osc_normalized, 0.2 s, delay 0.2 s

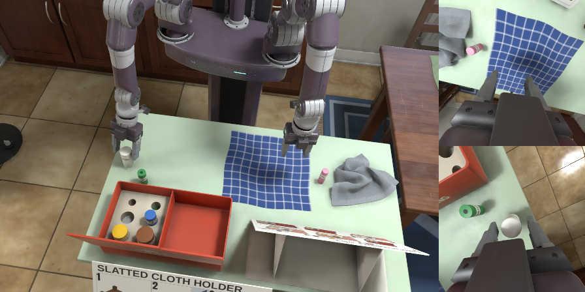R 457 -239 68, 34 -5 -94, -13 -99 0, 64. L 345 308 150, -1 -1 -100, 27 -96 1, 59. Base. Camera 1094 244 1155, -57 -14 -81, -28 96 3

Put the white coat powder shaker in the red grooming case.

[0.000, 0.000, 0.000, 0.000, 0.000, 0.000, 0.29, 0.000, 0.000, 0.000, 0.000, 0.000, 0.000, -0.26, 0.000, 0.000, 0.000]
